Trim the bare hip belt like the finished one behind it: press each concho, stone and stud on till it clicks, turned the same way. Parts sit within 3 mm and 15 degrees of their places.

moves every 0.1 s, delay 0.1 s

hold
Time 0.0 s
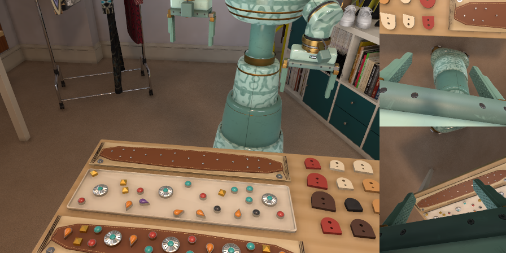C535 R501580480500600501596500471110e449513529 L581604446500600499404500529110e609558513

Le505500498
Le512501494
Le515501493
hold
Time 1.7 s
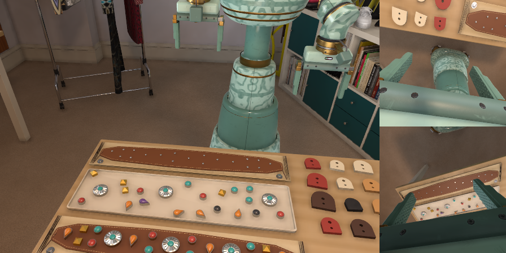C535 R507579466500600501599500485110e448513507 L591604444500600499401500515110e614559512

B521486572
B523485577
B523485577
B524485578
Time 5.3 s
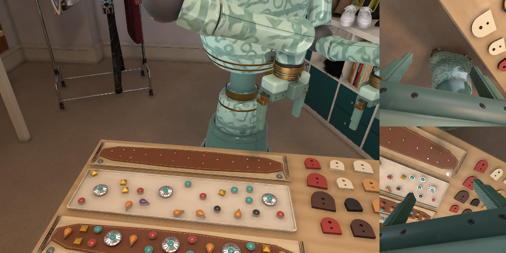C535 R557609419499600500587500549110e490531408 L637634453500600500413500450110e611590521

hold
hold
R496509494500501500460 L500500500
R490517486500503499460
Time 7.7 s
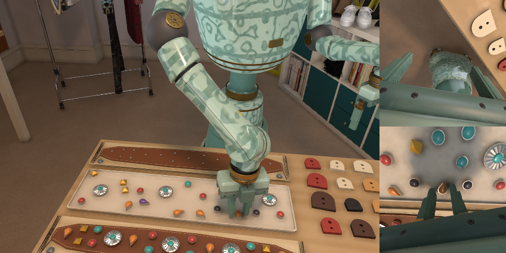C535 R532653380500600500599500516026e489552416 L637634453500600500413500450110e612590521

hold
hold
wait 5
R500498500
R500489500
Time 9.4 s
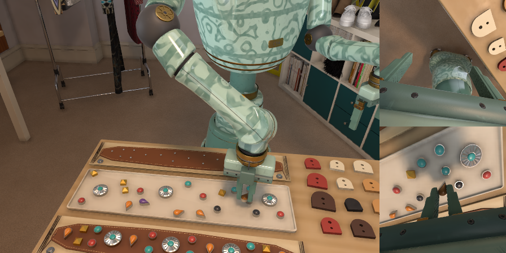C535 R536645388499600500595501468016e484548415 L637634453500600500413500450110e612590521

R512498520500537500500
R513498520500537500500
R513498520500537500500
R513499521500537500500
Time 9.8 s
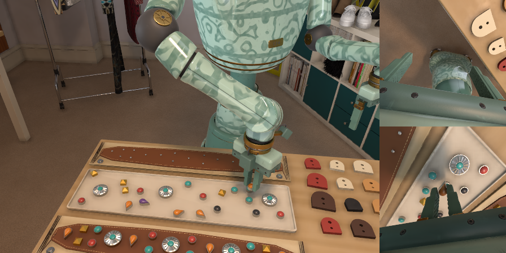C535 R541644395500600500569500428016e484551416 L637634453500600500413500450110e612590521

R513499520500536499500
R513500520500537500500
R512500520500537500500
R513500520500537500500
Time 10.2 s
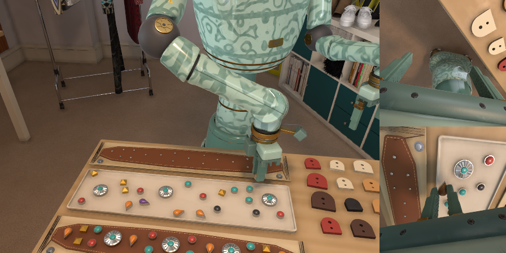C535 R547644405500600500513500401016e485555419 L637634453500600500413500450110e612590521

R513501520500536500500
R512501520500536500500
R513501520499537500500
R513501520499537500500e508507503
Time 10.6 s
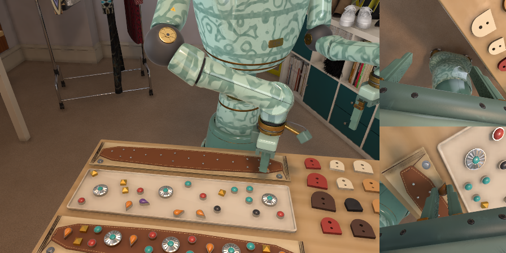C535 R553644414500600501459500409016e487561422 L637634453500600500413500450110e612590521

R513501521500537499500e511501497
R513501520500536499500e513498496
R512502518501533500500e514498497
R508503514501524500500e511499498
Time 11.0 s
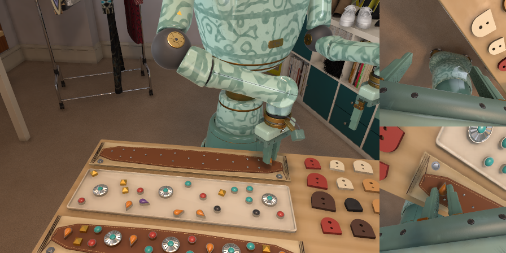C535 R559645423500600500417500444016e491563422 L637634453500600500413500450110e611590521

R505505509500515500500e507502500
R502507504500507500500
R500508501500503500500
hold
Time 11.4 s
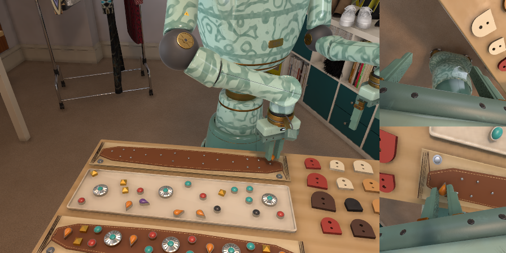C535 R561648427500600500405500467016e495564422 L637634453500600500413500450110e612590521

R500501500
R500500500
hold
R500500500
R499504500
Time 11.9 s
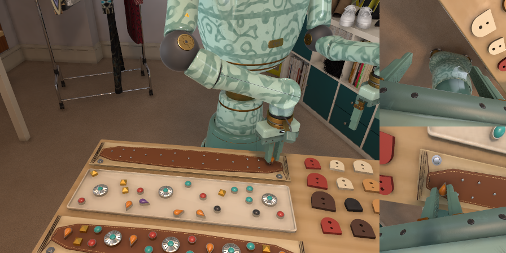C535 R561649427500600500405500468016e495564423 L637634453500600500413500450110e612590521

R499508499
R499510499
R498511500
R498510501
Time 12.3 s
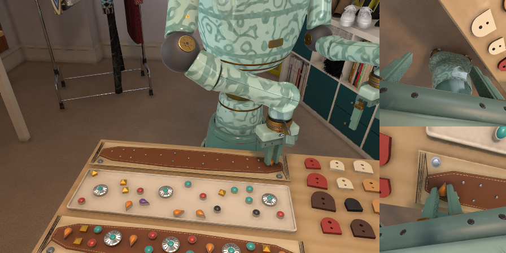C535 R561652427500600500405500468016e495566424 L637634453500600500413500450110e612590521

R497512501
R497512501
hold
hold
R498505501
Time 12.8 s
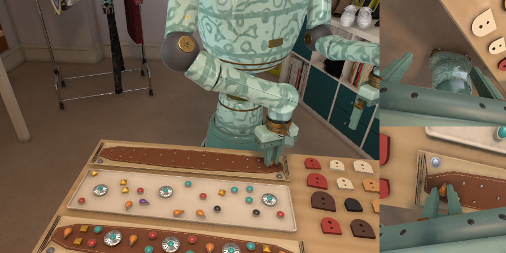C535 R561652427501600500405500468017e495566424 L637634454500600500413500450110e612590521

R499499500
R500498500
hold
hold
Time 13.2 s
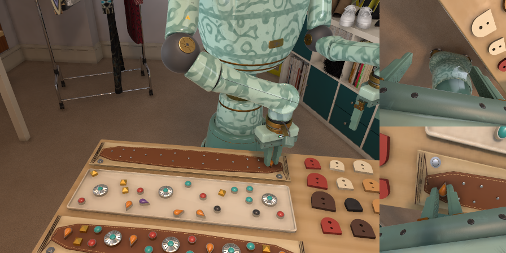C535 R561652427500600500405500468016e495566424 L637634453500600500413500450110e612590521

hold
R500499500500500500510
R499500501500500500507
R499500501
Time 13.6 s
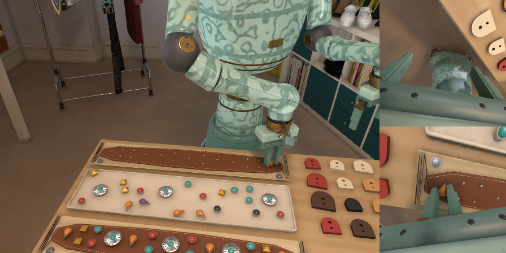C535 R561652427500600500405500468024e495566424 L637634453500600500413500450110e611590521

hold
hold
R500499500
R500492500
R499485499500501500500
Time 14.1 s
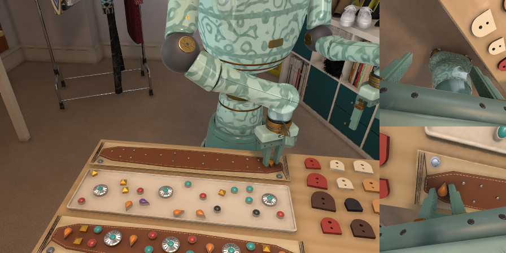C535 R561652427500600500405500468023e495566424 L637634453500600500413500450110e612590521

R492485495500505500500
R483489488500510500500
R469493478500518500500
R458496470500524500500
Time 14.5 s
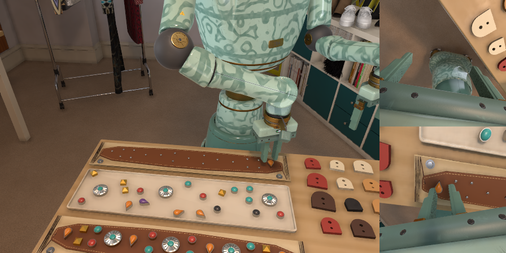C535 R558647425500600500404500473023e490563422 L637634453500600500413500450110e612590521

R451498465500528500500
R452500465500528500500
R453502466500527501500
R456504469500525501500
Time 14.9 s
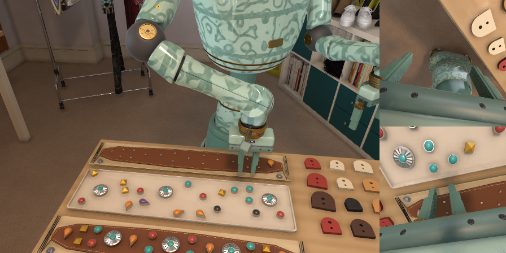C535 R538645409500600500401500515023e474558424 L637634453500600500413500450110e612590521

R468507478499519500500
R480509486499512500500
R491506494
hold
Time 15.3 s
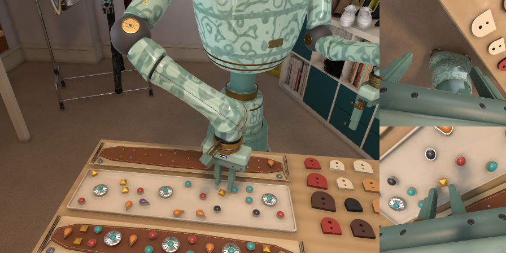C535 R524648399500600500410500543023e467557427 L637634453500600500413500450110e612590521

R500500500500500500500
hold
hold
R502504501
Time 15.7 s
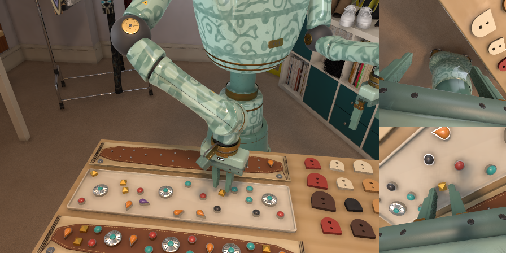C535 R523649398500600500410500544023e467557427 L637634453500600500413500450110e612590521

R503508502
R501511502
R500511501
R500507501
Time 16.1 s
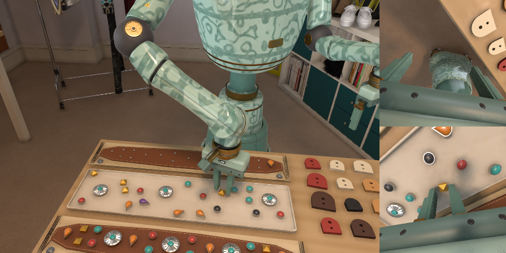C535 R524652399500600500410500544023e469559427 L637634453500600500413500450110e612590521

hold
hold
R499499500500500500477
hold
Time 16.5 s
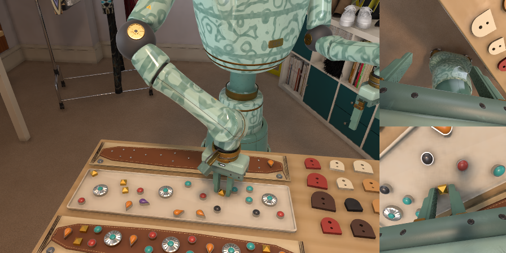C535 R524654399500600500410500544023e469560428 L637634453500600500413500450110e612590521

hold
hold
R500498500
R500490500
R502481501
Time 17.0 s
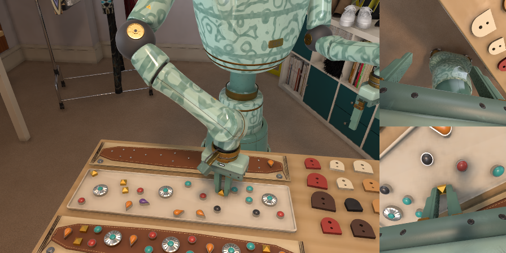C535 R523654399500600500410500544015e469560428 L637634453500600500413500450110e612590521

R507479506500498500500
R513483514500496500500
R524489526500492500500
R534493535500489500500
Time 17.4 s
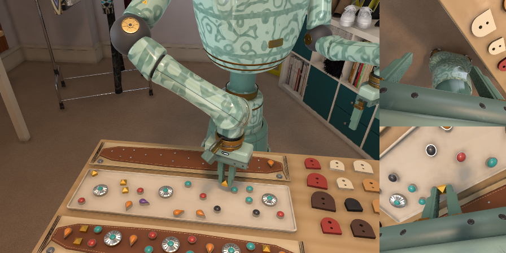C535 R525647401500600500409500542015e467556426 L637634453500600500413500450110e612590521

R538497539500488500500e521509495
R538499540501487500500
R536501538501488500500
R534503537500489500500
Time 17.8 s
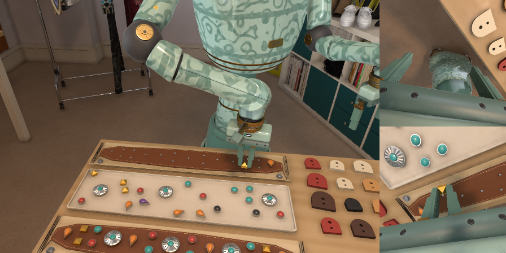C535 R541644418500600500403500524015e475560425 L637634454500600500413500450110e612590521

R525504527500492500500e524508498
R516506517500495499500e518502496
R507509508501497499500e510501499
R501509502
